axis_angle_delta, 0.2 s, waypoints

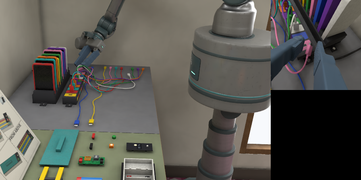R 659 -197 63, 49 61 -62, 78 -63 0, 27. Base. Camera 444 1160 539, -4 -91 -40, -100 2 4

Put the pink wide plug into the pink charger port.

position: -0.2 0.0 -1.1; rotation: 0.29 0.89 -0.35 0.1
base: 0.0 0.0 0.0
